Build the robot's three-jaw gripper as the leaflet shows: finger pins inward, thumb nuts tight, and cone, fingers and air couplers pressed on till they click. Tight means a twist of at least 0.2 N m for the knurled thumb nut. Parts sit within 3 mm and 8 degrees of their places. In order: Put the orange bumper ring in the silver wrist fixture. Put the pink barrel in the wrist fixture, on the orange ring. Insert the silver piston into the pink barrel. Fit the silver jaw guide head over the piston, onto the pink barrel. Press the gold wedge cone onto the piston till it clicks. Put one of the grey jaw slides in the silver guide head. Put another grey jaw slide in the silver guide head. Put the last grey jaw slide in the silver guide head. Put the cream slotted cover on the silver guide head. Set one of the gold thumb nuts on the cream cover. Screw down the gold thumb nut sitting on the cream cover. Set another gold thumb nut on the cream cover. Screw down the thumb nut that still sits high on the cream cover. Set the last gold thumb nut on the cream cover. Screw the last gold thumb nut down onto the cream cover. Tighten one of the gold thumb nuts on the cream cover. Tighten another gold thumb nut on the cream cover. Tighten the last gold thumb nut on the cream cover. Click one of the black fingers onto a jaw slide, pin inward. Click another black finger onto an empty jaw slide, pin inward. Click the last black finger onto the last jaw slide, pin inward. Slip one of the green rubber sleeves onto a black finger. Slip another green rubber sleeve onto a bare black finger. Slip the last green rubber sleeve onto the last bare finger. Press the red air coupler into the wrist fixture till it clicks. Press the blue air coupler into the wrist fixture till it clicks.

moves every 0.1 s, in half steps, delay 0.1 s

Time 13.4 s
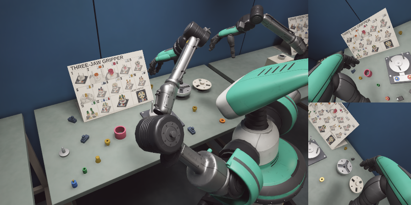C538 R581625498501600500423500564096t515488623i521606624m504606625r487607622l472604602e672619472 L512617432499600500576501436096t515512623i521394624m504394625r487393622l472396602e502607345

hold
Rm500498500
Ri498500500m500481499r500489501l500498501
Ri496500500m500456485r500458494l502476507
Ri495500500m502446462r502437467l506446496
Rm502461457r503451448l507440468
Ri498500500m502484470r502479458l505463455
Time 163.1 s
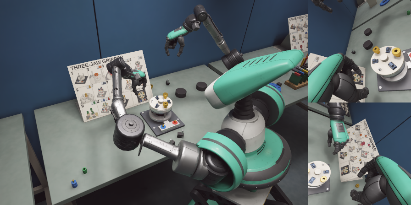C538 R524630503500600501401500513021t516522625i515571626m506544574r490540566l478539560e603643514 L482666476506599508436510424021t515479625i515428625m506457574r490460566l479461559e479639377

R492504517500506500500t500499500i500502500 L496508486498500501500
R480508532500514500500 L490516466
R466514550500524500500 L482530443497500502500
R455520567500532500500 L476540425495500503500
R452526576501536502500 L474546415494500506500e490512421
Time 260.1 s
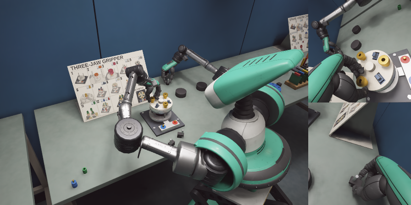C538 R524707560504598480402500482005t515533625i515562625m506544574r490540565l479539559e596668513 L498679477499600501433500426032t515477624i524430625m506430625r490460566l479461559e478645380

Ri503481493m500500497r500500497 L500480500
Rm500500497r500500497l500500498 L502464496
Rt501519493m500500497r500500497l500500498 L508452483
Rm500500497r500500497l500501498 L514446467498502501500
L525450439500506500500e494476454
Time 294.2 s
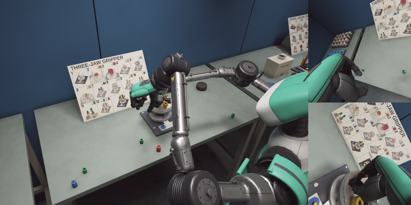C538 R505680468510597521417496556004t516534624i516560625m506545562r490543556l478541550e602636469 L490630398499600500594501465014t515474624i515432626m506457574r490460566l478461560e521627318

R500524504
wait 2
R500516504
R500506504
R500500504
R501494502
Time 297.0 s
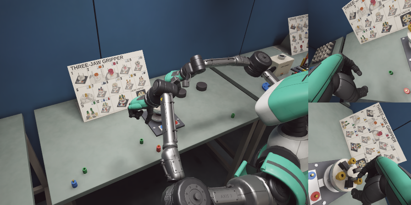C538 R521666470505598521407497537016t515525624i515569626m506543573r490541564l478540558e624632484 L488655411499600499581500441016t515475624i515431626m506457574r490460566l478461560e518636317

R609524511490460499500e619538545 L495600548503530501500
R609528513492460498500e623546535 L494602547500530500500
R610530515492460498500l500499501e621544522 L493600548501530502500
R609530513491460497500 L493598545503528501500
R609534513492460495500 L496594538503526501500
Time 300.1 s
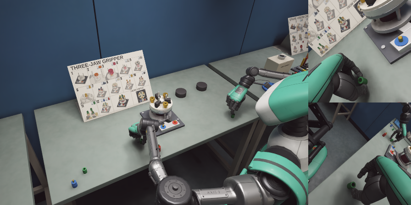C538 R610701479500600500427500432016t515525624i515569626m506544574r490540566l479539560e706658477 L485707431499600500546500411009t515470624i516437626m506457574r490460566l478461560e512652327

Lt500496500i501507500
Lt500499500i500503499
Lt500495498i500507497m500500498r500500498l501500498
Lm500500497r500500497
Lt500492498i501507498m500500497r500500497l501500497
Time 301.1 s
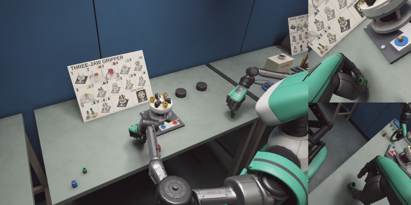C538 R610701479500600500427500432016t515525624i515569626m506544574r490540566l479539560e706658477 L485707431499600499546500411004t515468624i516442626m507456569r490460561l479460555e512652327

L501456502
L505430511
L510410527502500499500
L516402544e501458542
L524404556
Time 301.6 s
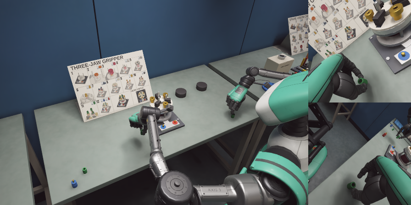C538 R610701479500600500427500432016t515525624i515569626m506544574r490540566l479539560e706658477 L487692435499600501547501411004t515468624i516443626m507456566r490459559l478460553e512648329

L528410570
L531422578
L534430585
L537438590e521466591
L538446597502500499500e532468594
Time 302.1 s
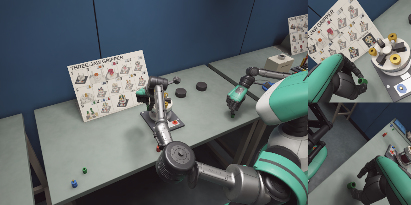C538 R610701479500600500427500432016t515525624i515569626m506544574r490540566l479539560e706658477 L494671455500600500547500411004t515468624i516443626m507456566r490459559l478460553e514638347

L539456598
L539472598
L536484593
L526506569
L514520541
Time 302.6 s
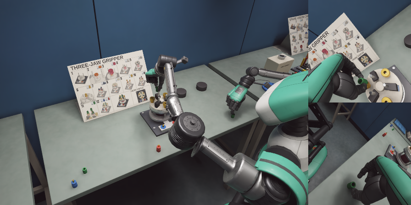C538 R610701480500600500427500432016t515525624i515569626m506544574r490540566l479539560e706658477 L505662479501600500546500411004t515468624i516443626m507456566r490459559l478460553e525633374

L505520516
hold
hold
L500498500
hold
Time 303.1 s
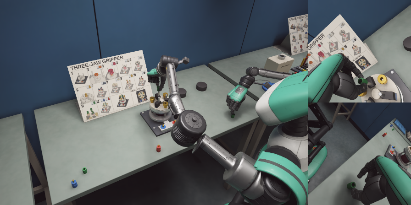C538 R610701479500600500427500432016t515525624i515569626m506544574r490540566l479539560e706658477 L506665483500600501547501412004t515468624i516443626m507456566r490459559l478460553e527635378

L500500500502500499500
L500504500
L498506501499500498500
L498508501
L500506500
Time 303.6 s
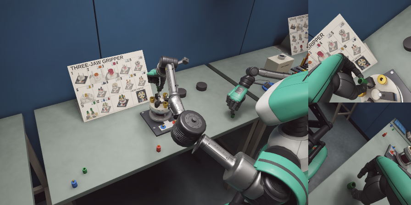C538 R610701479500600500427500432016t515525624i515569626m506544574r490540566l479539560e706658477 L505666483501600501547501412004t515468624i516443626m507456566r490459559l478459553e527635379

L499506498
L497506499
L500506500
L500506500t501494498i501504499r500499500
L500504500t501495498m500500501l500500501
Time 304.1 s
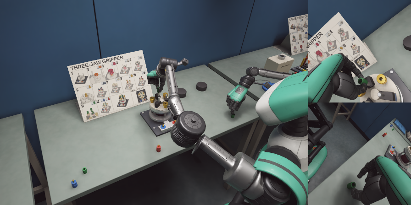C538 R610701479500600500427500432016t515525624i515569626m506544574r490540566l479539560e706658477 L505668483501600501547500411004t515468625i516442626m507456566r490459559l478459553e527636379

Lr500500501
hold
Lm500500501
L502500499
L502510499
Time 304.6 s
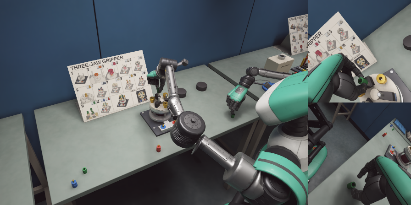C538 R610701479500600500427500432016t515525624i515569626m506544574r490540566l479539560e706658477 L505668483501600501547500412005t516468624i516442626m507456568r490459560l478460554e527636379

L501518497502498499500e495498492
L499524498e494504490
L499520498t500496499i500504499e494506494
L500514500t500499500i500501500
L500504500t500501500i500499500
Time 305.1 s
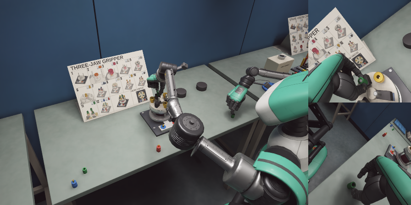C538 R610701479500600500427500432016t515525624i515569626m506544574r490540566l479539560e706658477 L505673483501600501547500412005t516469624i516441626m507456568r490459560l478460554e525637377

Lt500501500
Lt500502500i500498500
Lt500502500i500498500
Lt500505500i499494500m500500501r500500501l500500501
Lt500504500i499493499m500501503r500501503l500501502
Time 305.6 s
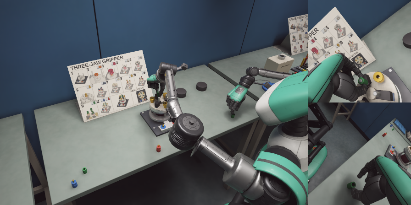C538 R610701479500600500427500432016t515525624i515569626m506544574r490540566l479539560e706658477 L505674483501600501547500412009t515472624i516439626m507456568r490459560l478460554e525638377

Lt500501500i499495499m500501504r500501504l501502503
Lr500501503l501501503
Lm500500502r500500502
Lm499500502r500500502l500500502
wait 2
L500494500i500501500m500499501
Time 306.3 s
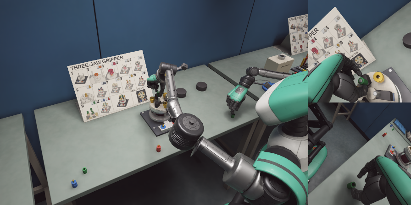C538 R610701479500600500427500432016t515525624i515569626m506544574r490540566l479539560e706658477 L505673483501600501547500412014t515474624i515433625m506457573r490460565l479461559e525638377

L500478500
L497462495t500501500i500499500
L481456474
L461462451501496502500
L442476428500494500500
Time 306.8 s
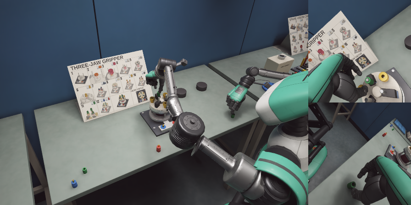C538 R611701480500600500427500432016t515525624i515569626m506544574r490540566l479539560e706658477 L504667481501600501547501412015t515474624i515432625m506456574r490460566l479461559e525636376

L431490416500494500500e465496427
L427502412500494500500e467500423
L427506412500492500500e472506427
L427510412497492499500e478512429
L429514412497494499500e481512434
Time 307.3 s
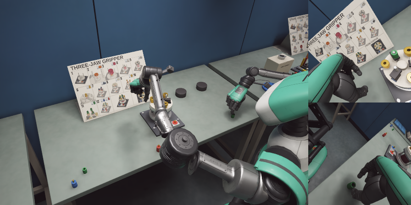C538 R610701479500600500427500432016t515525624i515569626m506544574r490540566l479539560e706658477 L485665458500600502553501415015t515474624i515432625m506456574r490460566l479461559e517635358

L429518412498494501500
L428518413500492500500
L428522413500492500500
L429524415498494501500
L430526414498494501500e496514453
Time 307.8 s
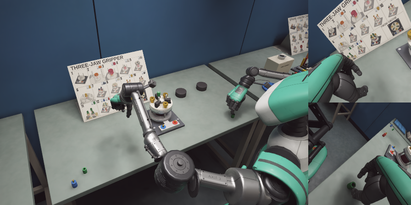C538 R610701479500600500427500432016t515525624i515569626m506544574r490540566l479539560e706658477 L466670435500600501558501419015t515474624i515432625m506456574r490460566l479461559e513640341

L430528414498492501500e500512452
L430530414500492500500e501514457
L431534416500494500500
L430538417498494501500
L431540418498494501500
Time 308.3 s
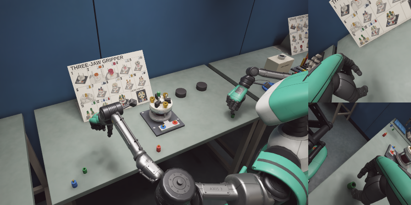C538 R610701479500600500427500432016t515525624i515569626m506544574r490540566l479539560e706658477 L448678413500600501563501422015t515474624i515432625m506456574r490460566l479461559e513645329

L434546419500494500500
L436550422500494500500
L442560428498494501500
L450564442498494501500
L467558460e499516498
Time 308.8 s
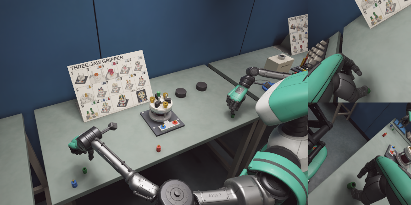C538 R610701479500600500427500432016t515525624i515569626m506544574r490540566l479539560e706658477 L431692393500600500567500426015t515474624i515432625m506456574r490460566l479461559e513652325

L483546480e500510500
L495524492
hold
hold
hold
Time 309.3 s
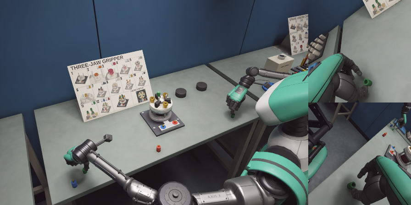C538 R610701479500600500427500432016t515525624i515569626m506544574r490540566l479539560e706658477 L428700389500600499568500426015t515474624i515432625m506456574r490460566l479461559e513654324

L498512501
L498526501
L501534502
L500530500501498502500
L500520500
L500506500500500500500
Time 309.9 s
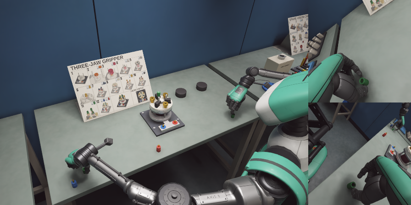C538 R610701479500600500427500432016t515525624i515569626m506544574r490540566l479539560e706658477 L427706389499600499568500427015t515474624i515432625m506456574r490460566l479461559e513657324

hold
Lt500498500i500502500
Lt500495500i500504500
Li500504500
Lt500496500i500504500
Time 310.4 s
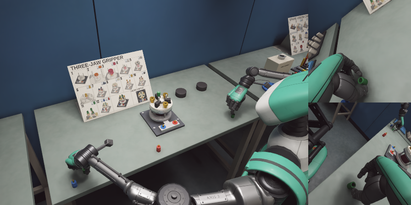C538 R610701479500600500427500432016t515525624i515569626m506544574r490540566l479539560e706658477 L427707389499600499568500427013t515472624i515433625m506456574r490460566l479461559e512657324

Lt500497500i500504500
Lt499497500i500505500
Lt499496500i500505500
Lt500496500i501505500
Lt501497499i501503499
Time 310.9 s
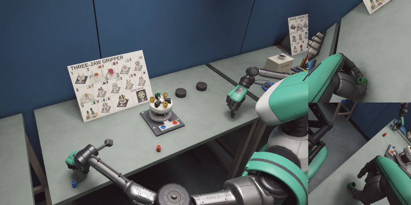C538 R610701479500600500427500432016t515525624i515569626m506544574r490540566l479539560e706658477 L427707389499600499568500427005t515468624i515439626m506456574r490460566l479461559e512657324

Lt501495498i501505498m500500497r500500498l500499498
Lr500500497l501500497
Lt500493498i500507498m500500497l501500497
Lm500500497r500500497l501500498
Lm500500497r500500497l500499498
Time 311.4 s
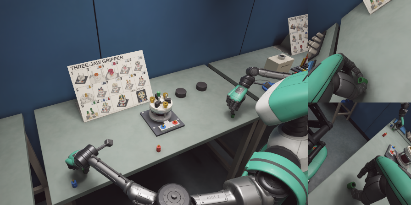C538 R610701479500600500427500432016t515525624i515569626m506544574r490540566l479539560e706658477 L427707389499600499568500427003t515467624i516441625m506456572r490460563l479461557e512657324

hold
L502496499t501494499i501505499m500500497r500499498l500499498
L504482502
L510462508
L527446528500502500500
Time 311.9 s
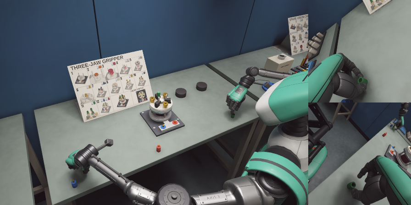C538 R610701479500600500427500432016t515525624i515569626m506544574r490540566l479539560e706658477 L428707389499600499568500427003t515466624i516441626m506456568r491459560l479460554e513657324

L546438546500504500500
L562440563500506500500e502472496
L569444567500506500500e502474499
L573448569502506499500e500474504
L574452571502506499500
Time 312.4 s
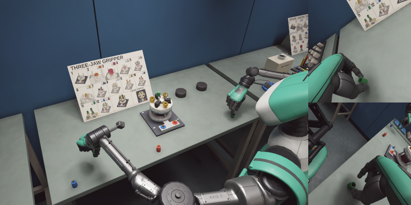C538 R610701479500600500427500432016t515525624i515569626m506544574r490540566l479539560e706658477 L440692402499600500566501424003t515466624i516441626m506456567r491459559l479460554e513651323

L574454574502508499500
L574458574500508500500
L574458574500506500500
L576460574502506499500e498474534
L576462574502506499500
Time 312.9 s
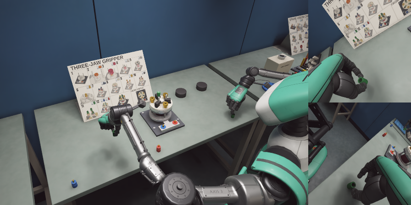C538 R610701479500600500427500432016t515525624i515569626m506544574r490540566l479539560e706658477 L459680421499600501561501421003t515466624i516441626m506456567r491459559l479460554e513646327

L576464574502506499500
L578466576500508500500
L576466574500508500500e504474550
L578468576502508499500t502494498r499499499e507472555
L578470576502506499500
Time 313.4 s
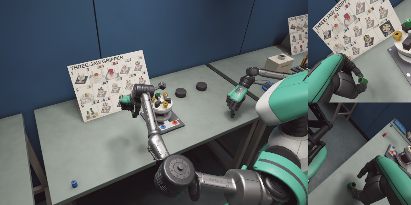C538 R610701479500600500427500432016t515525624i515569626m506544574r490540566l479539560e706658477 L479671441499600501556502417003t515466624i516441626m506456567r491459559l479460554e513639339

L578470576500506500500
L578472576500506500500
L579478578502506499500e522476567
L579482578503506501500
L576488574501508502500
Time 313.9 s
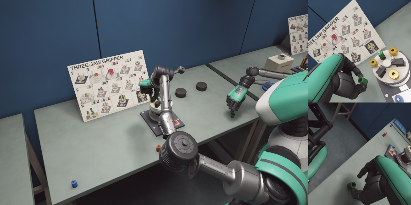C538 R610701479500600500427500432016t515525624i515569626m506544574r490540566l479539560e706658477 L499664461500600502551502414003t516466624i516441626m506456567r490458559l479459553e517634356

L570496569500508500500
L552510552502504499500
L532520532503502501500
L513516513
L504506502
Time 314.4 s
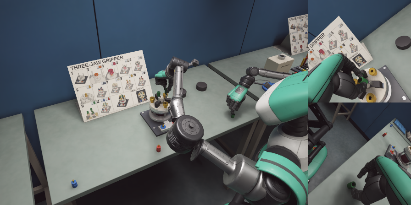C538 R611701480500600500427500432016t515525624i515569626m506544574r490540566l479539560e706658477 L515664476499600503547503412003t516466624i516441626m506456567r490458559l479459553e523633370

hold
hold
L501502497503500501500
L501506497504500502500
L499508498
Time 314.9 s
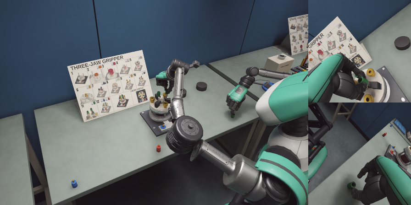C538 R610701480500600500427500432016t515525624i515569626m506544574r490540566l479539560e706658477 L516666477499600504547504412003t516466624i516441626m506456567r490458559l479459553e522633369

L497506499
L498506501t500495499i501507498
L498506501
L500506500e503494498
L501506497e501494497
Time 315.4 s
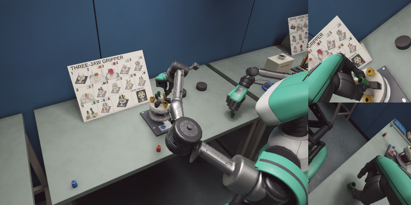C538 R610701479500600500427500432016t515525624i515569626m506544574r490540566l479539560e706658477 L515668477498600505547505412003t516467624i516441626m506456567r490458559l479459553e522634369

hold
hold
L500498500
hold
R500502500 L500500500
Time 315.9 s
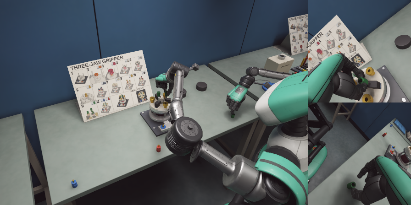C538 R610701479500600500427500432016t515525624i515569626m506544574r490540566l479539560e706658477 L515668476498600505547505412004t516467625i516441626m506456567r490458559l479459553e522633368

R500514500 L500510500
R500526500 L500520500498500501500
R500532500 L500524500497500499500
R499530498 L501520502497500499500
R499518498 L500512500
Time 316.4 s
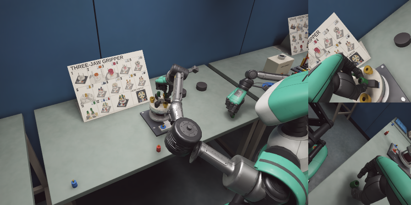C538 R610706480500600500427500432016t515525624i515569626m506544574r490540566l479539560e706658477 L515672477498600503547504412004t516467625i516441626m506456567r490458559l479459553e522635369

R502506499
hold
Rt500503500i500495500 Lt500495499i500504499
Rt500505500i501493500 L500500500t500498500i500501500
Rt500505500i501492500 Lt500501500i500499500
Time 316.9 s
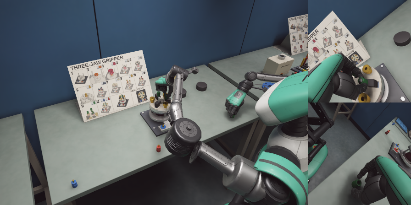C538 R610708479500600500427500432014t515527624i515566626m506544574r490540566l479539560e706658477 L515673477498600503547504412004t516468625i516441626m506456567r490458559l479459553e521635369

Rt500505500i501493500 Lt500501500
Rt500504500i501493500 Lt500502500i500498500
Rt500502500 Lt500502500i500498500
Rt500504499i500494498l500501499 Lt500505500i499494500m500500501r500500501l500500501
Rt501506498i501493497m500500497r500500497l501500497 Lm500500502r500500502
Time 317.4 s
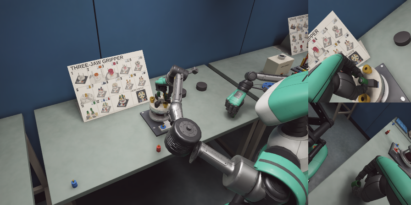C538 R610708479500600500427500432006t515531625i516559627m506544574r490540566l479539560e706658477 L515673477498600503547504412008t515470625i516438626m506456567r490458559l479459553e521635369

Rt501509498i501493498l501500497 Lt500502499m500499503l500500502
Ri501493498m500500497r500500497l501500497 Lm500499503r500500502
Rm500500497r500500497l500500498 Lm500500502r500500502l500500502
Rt501507498i501492497m500500497l500501498 Li500500499m500500502r500500502
Lm500500502r500500502l500500502
